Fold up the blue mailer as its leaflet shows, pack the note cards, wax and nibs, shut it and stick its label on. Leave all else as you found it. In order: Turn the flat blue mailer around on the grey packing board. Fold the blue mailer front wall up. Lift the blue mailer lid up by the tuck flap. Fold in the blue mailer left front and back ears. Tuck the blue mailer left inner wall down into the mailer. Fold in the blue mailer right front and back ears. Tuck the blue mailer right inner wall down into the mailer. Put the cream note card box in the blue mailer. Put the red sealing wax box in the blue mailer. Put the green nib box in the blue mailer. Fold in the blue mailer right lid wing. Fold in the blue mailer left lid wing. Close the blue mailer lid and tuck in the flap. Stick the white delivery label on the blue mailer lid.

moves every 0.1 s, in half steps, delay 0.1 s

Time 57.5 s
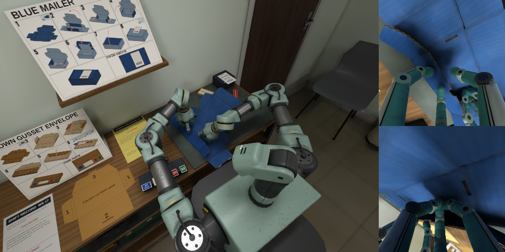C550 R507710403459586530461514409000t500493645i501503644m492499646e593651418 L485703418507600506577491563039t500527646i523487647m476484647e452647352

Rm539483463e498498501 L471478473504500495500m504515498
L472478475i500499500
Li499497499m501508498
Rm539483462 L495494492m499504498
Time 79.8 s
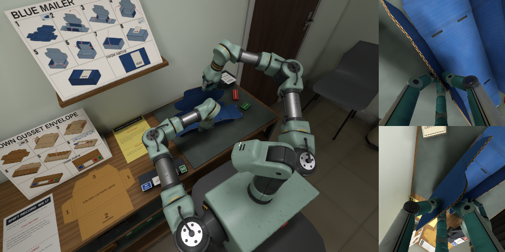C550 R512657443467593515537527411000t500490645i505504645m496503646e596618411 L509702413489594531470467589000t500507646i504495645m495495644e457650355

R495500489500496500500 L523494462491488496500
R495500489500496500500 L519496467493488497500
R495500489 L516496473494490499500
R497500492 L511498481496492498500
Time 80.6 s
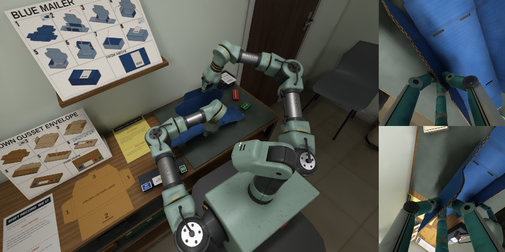C550 R511657441467593514541527413000t500490646i505503645m496503646e596618412 L514702405489596524460474588000t500507645i504495645m495495644e460649356

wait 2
Lt500481489i478514482m521513484
Lt500497499i496503498m504503498
Lt500501500i501500500m499500500
Lt500502499i502499499m498499499
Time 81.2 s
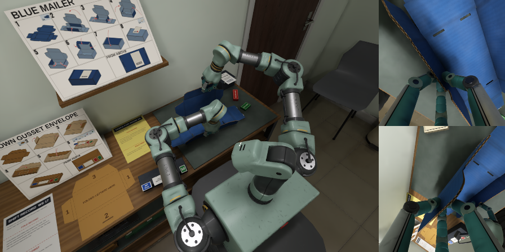C550 R511657441467593514541527413000t500490646i505503645m496503646e596618412 L514702405489597524460474588000t500508646i505495646m494494645e460649356

Lt500503499i502499499m498499499
Lt500505500i506497500m495498500
Lt500515500i516493500m485493501
L498498497t500521501i522489501m478489502
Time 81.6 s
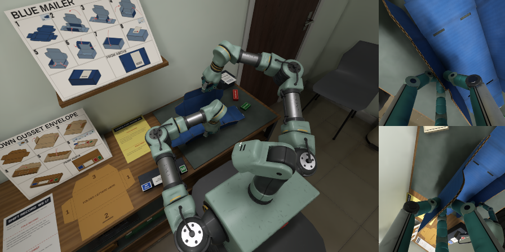C550 R511657441467593514541528413000t500490646i505503645m496503646e596618412 L514702405489597524460474588008t500513646i509493646m491493645e460649356

Lt500525500i524488500m475487501
Lt500523500i521489500m479489500
Li514493500m487493500
hold
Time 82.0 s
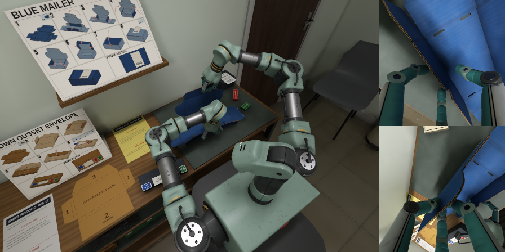C550 R511657441467593514541528413000t500490646i505503645m496503646e596618412 L514702405489597524460474588065t500541647i534480646m465480646e460649356

L499498498
hold
L499496498
R497500499500502500500 L501490497m499500500
R496500500 L501478497
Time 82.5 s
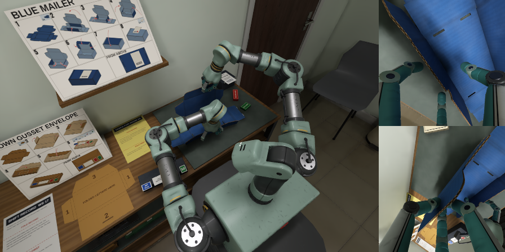C550 R511657441467593514541528413000t500490646i505503645m496503646e596618412 L514702405489597524460474588079t500548646i541476646m459476646e460649356

R494500502 L500458496
R496502500502502499500 L492442484
R496502500 L477438453496500498500
R496502500 L460452419491500496500
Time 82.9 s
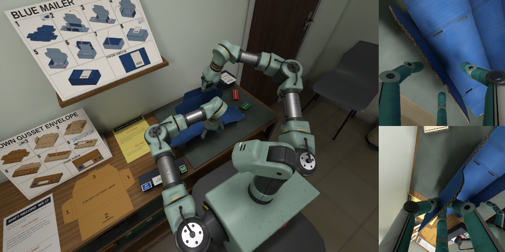C550 R511657442466593514540527413000t500490646i505503645m496503646e595618412 L514696404489597524460474588080t500548646i541476646m459476646e460645355

L444478398483500492500
L436502392477502491500
L432518394474502488500
R499502498500502500500 L438536407475502490500
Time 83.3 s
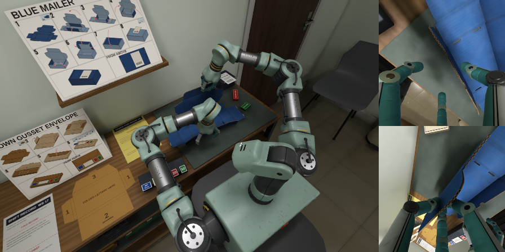C550 R511657442467593514540527412000t500490646i505503645m496503646e595618412 L506691389493598516459482589080t500548646i541476646m459476646e448642349

L454566439480500491500
L472580471488500496500
L487562491
hold
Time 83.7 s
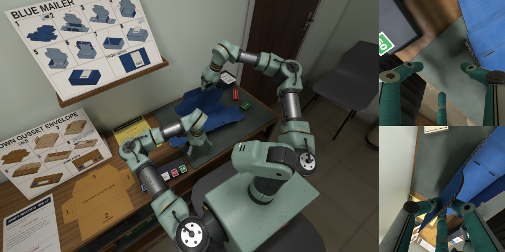C550 R511657443467593514539527412000t500490646i505503645m496503646e595618412 L498701376498600504459496591080t500548646i541476646m459476646e437651342

hold
hold
L497496499t500497500i498501500m502501500
L493496504t500489500i490505500m510505500
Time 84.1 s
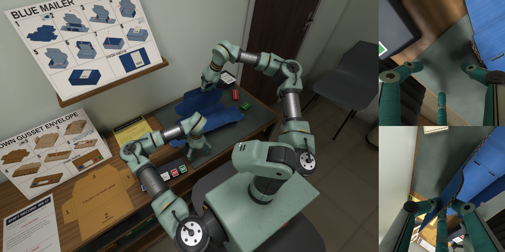C550 R511657443467593514539527412000t500490646i505503645m496503646e595618412 L497705376498600503459496591080t500548646i541476646m459476646e436653342

L483494514503500501500t500488500i490506500m510506500
L472490523507500503500t500488500i490506500m510506500
L466486536512500504500t500488500i490506500m510506500
L469486548515500505500t500489500i490506500m510506500
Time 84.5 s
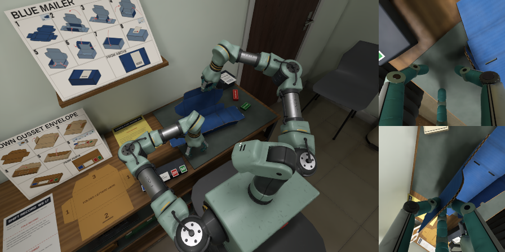C550 R511657443467593514539527412000t500490646i505503645m496503646e595618412 L494704379497600505459494591054t500534647i531482647m469482647e435652341

L478486559516500506500t500493498i490506497m510506497
L490488563516500506500t500482492i476514488m524514488e520494516
L506488565514500507500t500473486i466519478m533519478e533498526
L521492563513500506500t500478489i474515482m526515482e541502531
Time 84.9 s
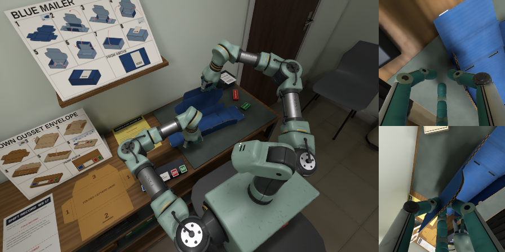C550 R511657443467593514539527412000t500490646i505503645m496503646e595618412 L490702390493599514460484590010t500515641i511494640m489494640e436649342

L532494553513500506500t500516509i516490510m485490510e544500531
L537498543t500517509i517490510m483489510e542500528
L538500533t500516506
L537502524499500498500t500509502i507496503m493496503
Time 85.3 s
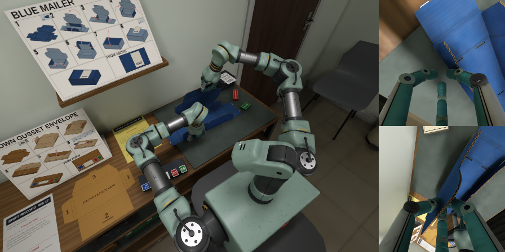C550 R510657443467593514539527412000t500490645i505503645m496503646e595618412 L495701400490597521460477589025t500521646i518490645m482490645e443649347

L534502516496502498500t500506500i502498501
Rm534479464 L531502511493502497500
L523502507493502497500t500501499
L518500503t500499499
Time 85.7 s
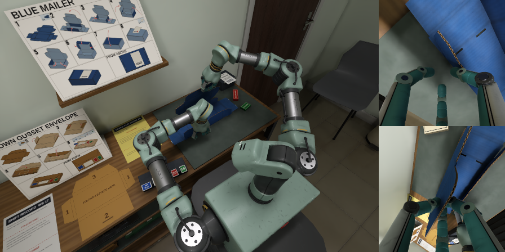C550 R511657443467593514539527412000t500490645i506502645m497504646e595618412 L501702403491598518460480589035t500527646i521488647m478488647e449649351

L514500500496500498500t500498499
L511498498
L506498498t500499500
hold
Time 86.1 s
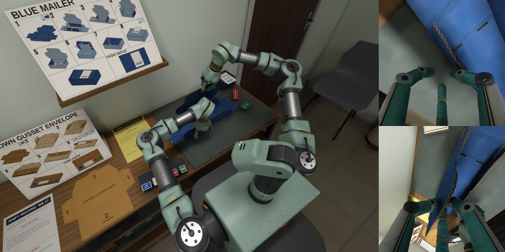C550 R510657443467593514539527412000t500490645i506502645m497504646e595618412 L504702404492598516460482590034t500525645i521488647m478488647e452649352

Lt500500501
L500496496
L498484494
L496470490t500500501
L491452487
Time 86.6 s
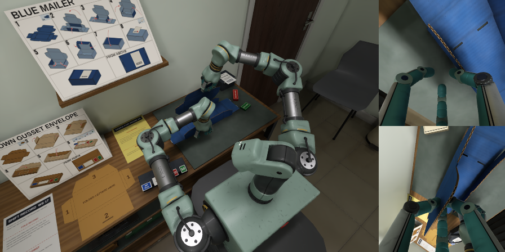C550 R511657443467593514539527412000t500490645i506502645m497503646e595618412 L504702404492598516460482590033t500524646i521488647m478488647e452649352

L485442481
L476442477
L471448476
L477466482t500501500
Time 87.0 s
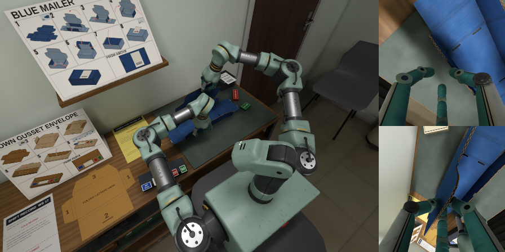C550 R511657443467593514539527412000t500490645i506502645m497503646e595617412 L502693401493598516460482590033t500524646i521488647m478488647e450643351

L486482490
hold
hold
hold
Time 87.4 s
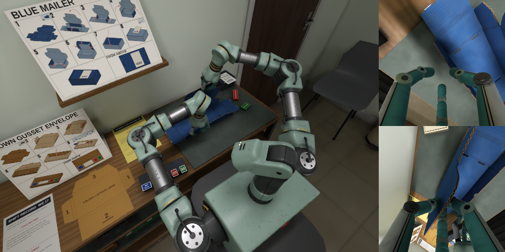C550 R510657443467593514539527412000t500490645i506502645m496503646e595618412 L499689399493598516460482590034t500525646i521488647m478488647e447640349

hold
L532502517510494505500
L566506541518488510500
L592516558526482514500
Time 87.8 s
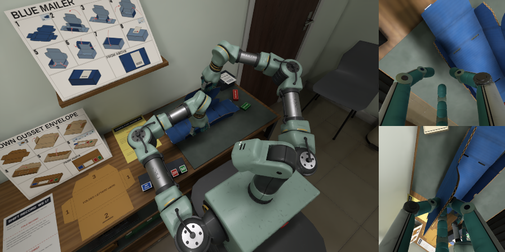C550 R510657443467593514539527412000t500490645i506502645m496503646e595618412 L500689400492598517459481589034t500525646i521488647m478488647e448640349

L586526561527482513500
L552554552520488509500e568530528
L516576540e530548514
L491564523
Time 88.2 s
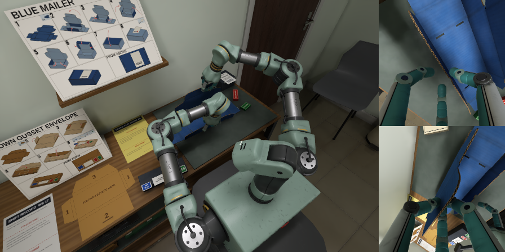C550 R511657443467593514539527412000t500490645i505503645m496503646e595618412 L514694411482594530453465581034t500525646i521488647m478488647e465641357

L491532508502500499500
hold
L501498494
hold
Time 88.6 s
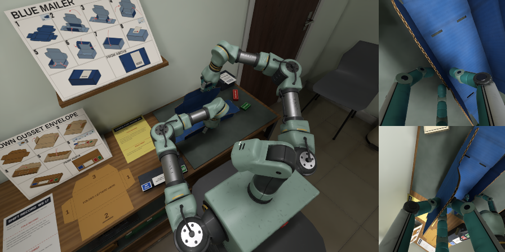C550 R510657443467593514539527412000t500490645i505503645m496503646e595617412 L513703415482593531453464580034t500525646i521488647m478488647e465646358

hold
L497498499t500496500i496503500m504502500
L496500500i495503500m505503500
Lt500495500i495503499m505503499
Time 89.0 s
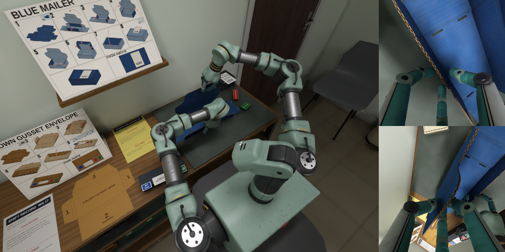C550 R511657443467593514539527412000t500490645i505503645m496503646e595618412 L513703414481593531453464580032t500524646i521488647m479488647e465646358

L497498499t500495500i495503499m505503499
Lt500495500i495503500m505502500
Lt500495500m504502500
L499496498t500495500i496502500m504502500
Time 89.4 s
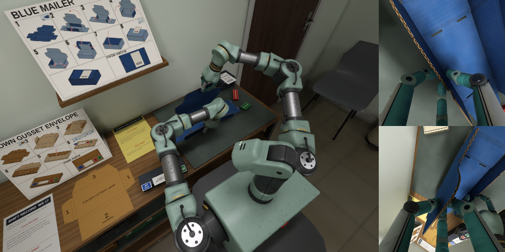C550 R511657443467593514539527412000t500490645i505503645m496503646e595618412 L513703415482593531453464580018t500518646i514492646m485492646e465646358

Lt500495500i495503500m504503500
L500496500t500495500i495503500m504502500
L500496500t500495500i495503500m504503500
Lt500501500i499501500m505503500
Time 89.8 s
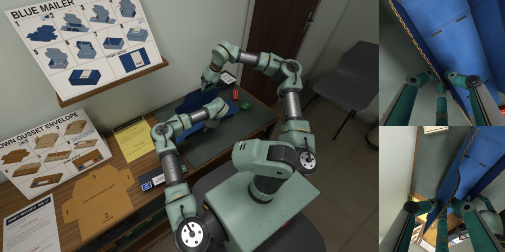C550 R510657443467593514539527412000t500490645i505503645m496503646e595618412 L513703415482593531453464580008t500512647i510494647m490494647e465646358

L499496498t500501500m505503500
R497496499499500498500 L498496494t500493497i491506495m507505496
R495494503497500499500 L500494488500502500500t500480489i477514483m521513483
R489492509492500498500 L502494480500504500500t500471481i467520470m531519469
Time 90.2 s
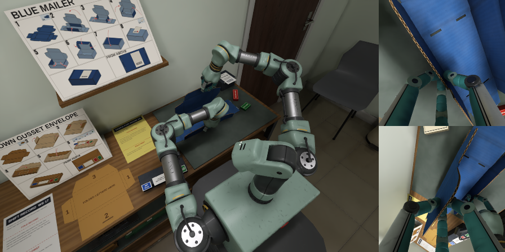C550 R510657443467593514539527412000t500490645i505503645m496503646e595618412 L513703415482593531453464580003t500511647i508495647m493495647e465646358

R488492515487500499500 L502494473500506500500t500469477i465521464m534520464
R486494519483500499500 L503496465500508500500m533520465
R486496523483498499500 L503496460499510498500t500470478
R486500526481498500500 L506496458499510498500
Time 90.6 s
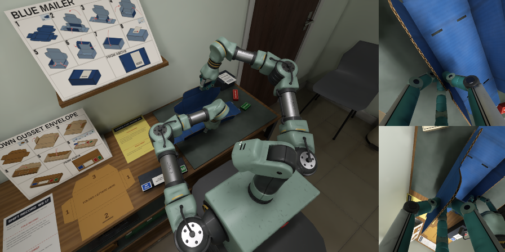C550 R509656445468594507540520410000t500490645i505503645m496503646e590617412 L513702412483593531455464582000t500508646i505496646m495496646e463646357

R488504526481498500500 L506494461497510499500
R491506523484500501500 L506496465497508499500
R495506518488500500500 L503496472497506499500
R498504511494500502500 L503498479499504498500
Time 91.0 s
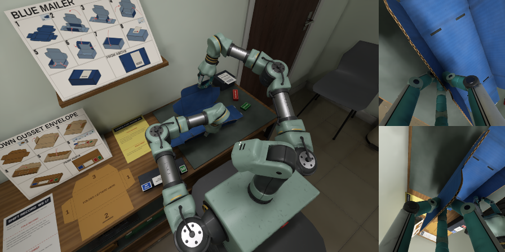C550 R506657450468595495541509409000t500490645i505503645m496503646e581618412 L514702405485594531460465585000t500508646i505496646m495496646e460645356

R499504506496500500500 L502500485500504500500
hold
hold
hold
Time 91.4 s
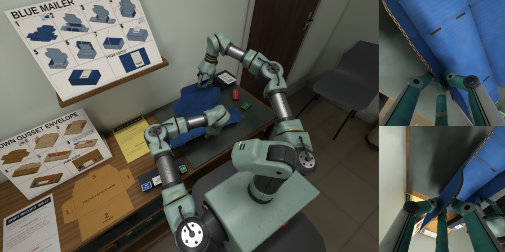C550 R506658452468594491541505409000t500490646i505503645m496503646e577619412 L515702403486594531462466586000t500508646i505496646m495496646e460645355

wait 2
Lt500484491i480512485m519512485
Lt500501500i499500500m501500500
Lt500501500i501499500m499499500
Lt500502500i502499500m498499500
Lt500502499i503499499m498499499
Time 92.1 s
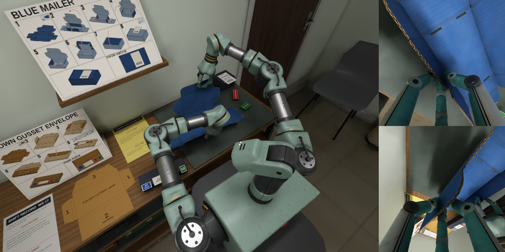C550 R506658452468594491541505409000t500490646i505503645m496503646e577619412 L515702402486594531462466586003t500511647i507494647m493494647e460645355

Lt500507499i508497499m493497499
Lt500510500i510496500m490496500
Lt500507501
hold
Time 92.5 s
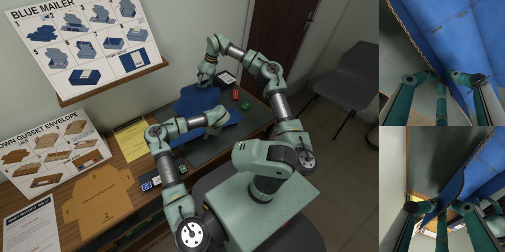C550 R506658452468594491541505409000t500490646i505503645m496503646e577619412 L515702403486594531462466586020t500520646i515491646m486491646e460645355

hold
L500494496
L501490494
L500476488
L497458481
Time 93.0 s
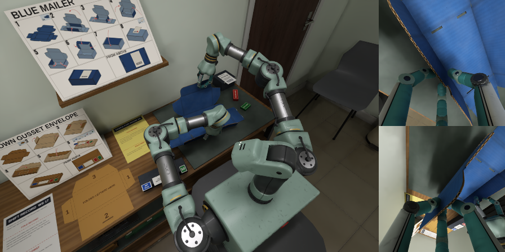C550 R506658452468594491541505409000t500490646i505503645m496503646e577619412 L515702402486594531462466586025t500521647i517490646m482490646e459645355

L485446465
L468444447
L463458445
L474474462
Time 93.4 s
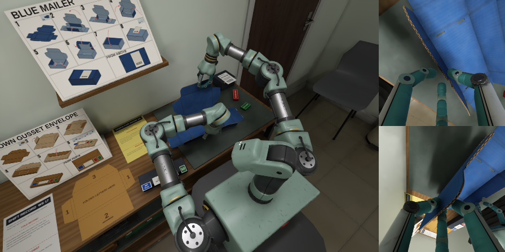C550 R506658452468594491541505409000t500490646i505503645m496503646e577619412 L513694397486594531462466586025t500521647i518490646m482490646e456639353

hold
hold
hold
hold
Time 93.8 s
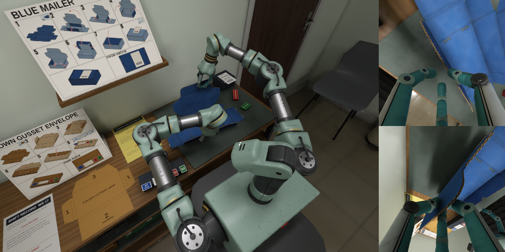C550 R506658452468594491541505409000t500490646i505503645m496503646e577619412 L510691393486594531462466586025t500521647i518490646m482490646e452637351

hold
R499498498 L484504482502530503500t500495500i497502500m503502500
R497500499 L469510466503560508500i496502500m504502500
R496500500 L453516452503582512500t500495500i496502500m504502500
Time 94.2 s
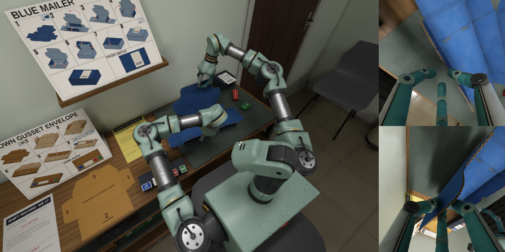C550 R506658452468594491541505409000t500490645i505503645m496503646e577619412 L510692393486594532465466587024t500520647i517490646m483490646e452637351

R493500500 L452518450506586513500t500495500i496502500m504502500e411518443
R497500502 L453518452507586515500t500495500i496502500m504502500e414522439
R497500502 L455520453510586515500t500495500i496502500m504502500
L458518460512584519500t500495500i496503500m504503500
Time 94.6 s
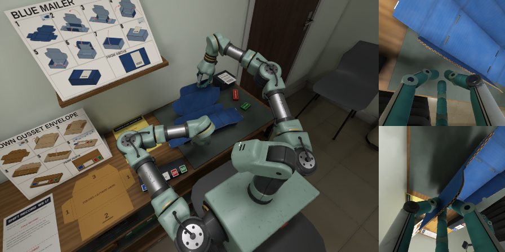C550 R506658453468594491541505409000t500490646i505503645m496503646e576619412 L502695385497592539515462591012t500513647i512493646m488493647e437639341

L463518472516584521500t500495500i496503500m504503500
L468518483518582521500t500495500i496503500m504503500
L471518492521582522500t500496500i495503500m505502500
L472518497522580524500t500498499i498501499m502501499
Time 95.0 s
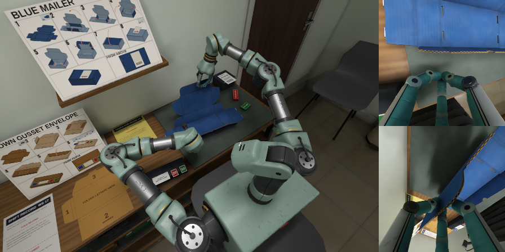C550 R505659453468594491541505409000t500490646i505503645m496503646e575619412 L495698380508589545562460568001t500507647i508495647m492495647e425641330

L472520501525578524500t500494497i494503497m506504497
L476532511525572524500i494504496
L477542524523562521500i494504497
L466530543513540513500
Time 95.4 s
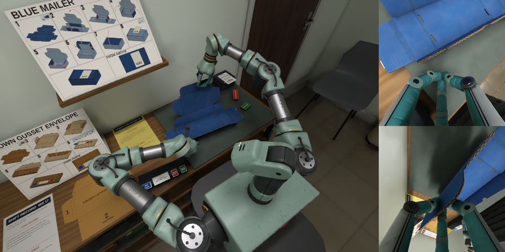C550 R505659453468594491541505409000t500490646i505503645m496503646e575619412 L491702380519584551590464525000t500506647i507496647m493496647e417644320

L452508559502520506500
L453488571488506500500
L466482576479504497500
L487480577470506493500
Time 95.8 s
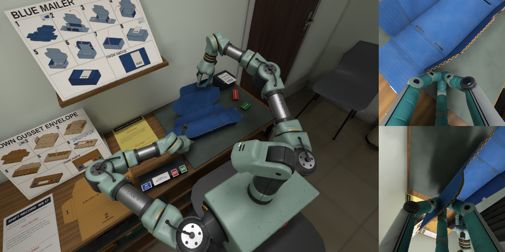C550 R505659453468594491541505409000t500490646i505503645m496503646e575619412 L484706389523583550595469507000t500506647i506496647m493496647e415645318

L505480575466506491500
L525480565465508489500
L539478553467508490500i495503497m505503497
L554478537467506490500
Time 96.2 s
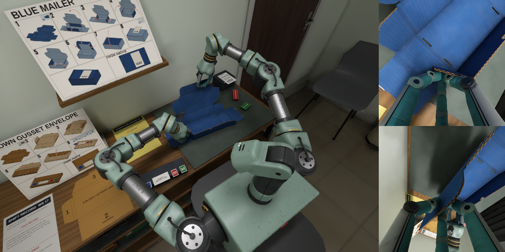C550 R505659453468594491541505409000t500490646i505503645m496503646e575619412 L483704402529590532594466510000t500506647i506496647m493496647e423641328

L563478521471506492500
L569482501475504495500t500496498
L566486484480504498500
L545492481m505503497
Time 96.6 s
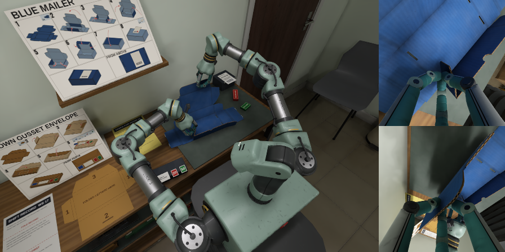C550 R505659453468594491541505409000t500490646i505503645m496503646e575619412 L493700407535593514592463513000t500506647i507495647m493495647e435639340

L523494488493502500500
Li496503497
L498494497
L486476493
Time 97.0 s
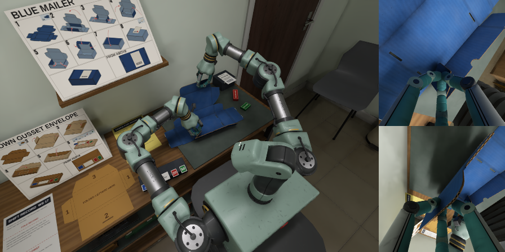C550 R505659453468594491541505409000t500490646i505503645m496503646e575619412 L499699405536593507592464514000t500506647i507495647m493495647e439638343

L473454487
L465436479
L466436472
L478456476i495503497
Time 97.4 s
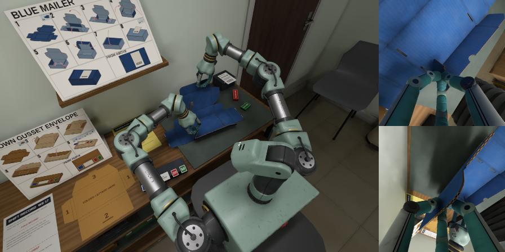C550 R505659453468594491541505409000t500490646i505503645m496503646e575619412 L496693404536593507592464514000t500506647i507495647m493495647e436634340

L489478486
L500494496500500500500m504503497
Lt500497497
Li496502498
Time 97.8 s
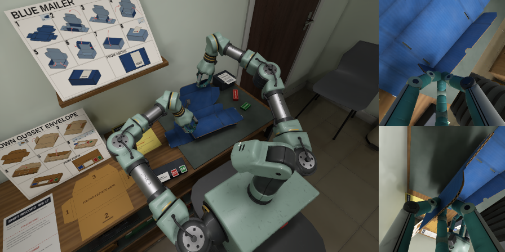C550 R505659453468594491541505409000t500490646i505503645m496503646e575619412 L493688401536593508592464514000t500506647i507495647m493495647e434631337

L501498497t500497498
hold
Lm504502498
L501500497
Lt500496498
hold
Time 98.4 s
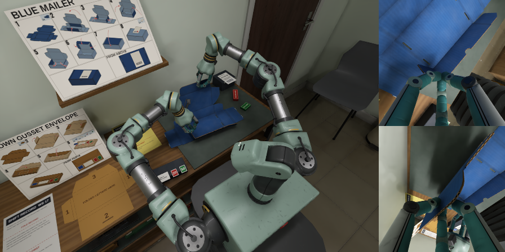C550 R505659453468594491541505409000t500490646i505503645m496503646e575619412 L493688401536593508592464514000t500507646i507495647m493495646e434631337

hold
R502496489507500500500 L467496512508502495500
R505494478514502500500 L433494526514504489500
R509492466522502498500 L402494536521504484500
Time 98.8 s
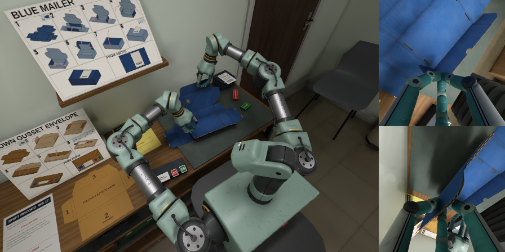C550 R505658453468595493541506409000t500490646i505503645m496503646e575619412 L490688402537592509592462512000t500507646i507495647m493495647e433631337

R512490459525502498500 L401494537521504484500
R516490454526502500500 L401494537521504484500
R518492453524502504500 L402494539521504484500
R516494459519500504500 L403498541523504483500
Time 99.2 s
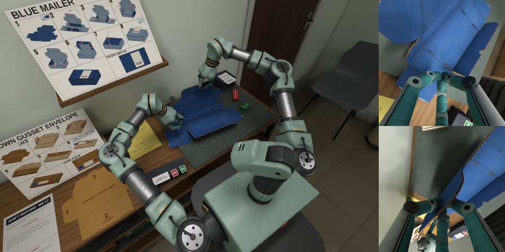C550 R508657447469595507540519410000t500490646i505503645m496503646e586617412 L473687410546587519588452505000t500507646i507495647m493495647e426637331

R513496468514500503500 L409504544524504485500
R509496480508500502500 L428524551524504485500
L454546558522504486500
L492564562519504488500
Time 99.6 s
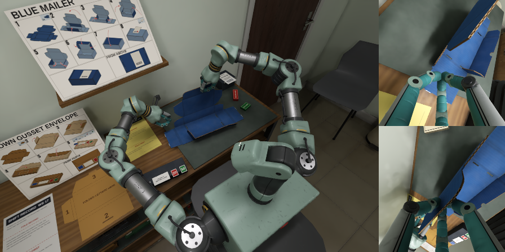C550 R510657442467593514539527412000t500490645i505503645m496503646e594617412 L458689418555578529583444495000t500507646i507495647m493495647e424644330

L521568563515502493500i496503498
L549560561510500496500
L561546551
L550526508504498500500
